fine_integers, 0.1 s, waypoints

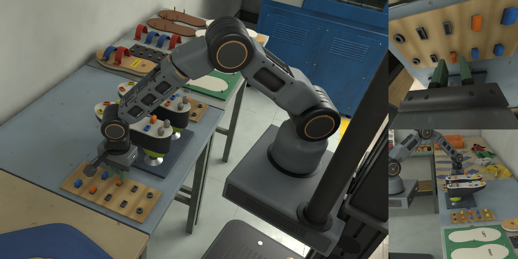R 453 316 58, 0 -1 -100, 98 19 0, 26. Base. Camera -41 811 830, 36 -67 -65, -83 -55 10
45270,31598,5787,19962,24244,-111,2613,0,0,0

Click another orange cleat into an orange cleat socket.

45341,31513,3679,19816,24365,-91,2613,12,0,-8
